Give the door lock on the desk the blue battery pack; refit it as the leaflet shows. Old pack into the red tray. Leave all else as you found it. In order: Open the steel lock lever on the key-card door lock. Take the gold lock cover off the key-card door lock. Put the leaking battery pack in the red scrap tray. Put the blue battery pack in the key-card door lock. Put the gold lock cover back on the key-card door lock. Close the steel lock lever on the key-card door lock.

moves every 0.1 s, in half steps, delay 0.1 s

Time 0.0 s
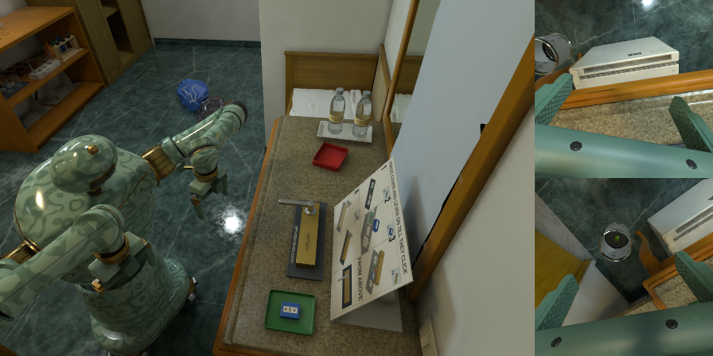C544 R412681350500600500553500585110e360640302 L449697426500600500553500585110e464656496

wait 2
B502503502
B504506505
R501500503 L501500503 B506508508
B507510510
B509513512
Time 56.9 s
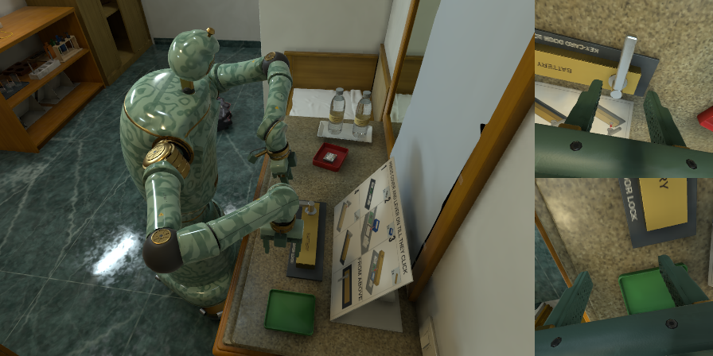C544 R502704386500600500599500484075e441644348 L510692442523597497515500599048e500624515

hold
hold
hold
hold
hold
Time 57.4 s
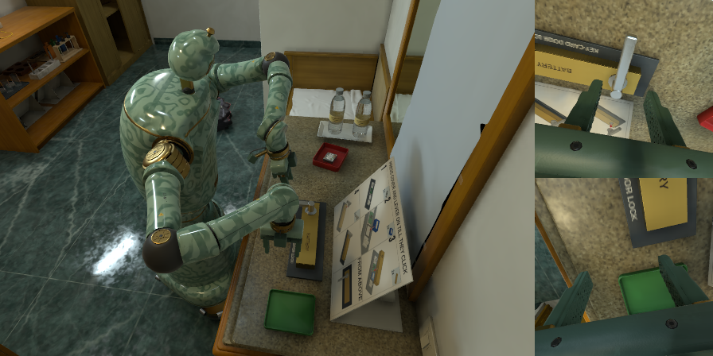C544 R502704386500600500599500484075e441644348 L510692442523597497515500599048e500624515

hold
hold
hold
hold
hold
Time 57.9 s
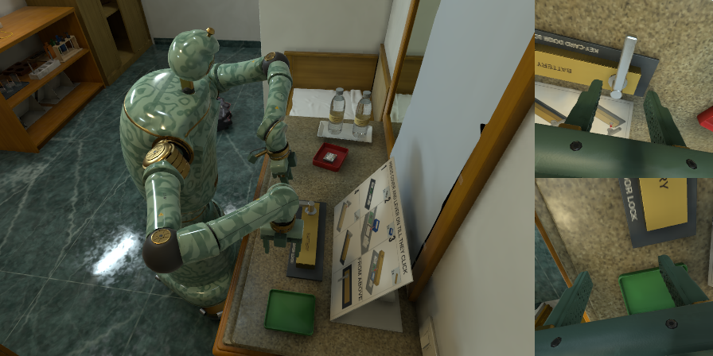C544 R502704386500600500599500484075e441644348 L510692442523597497515500599048e500624515

done
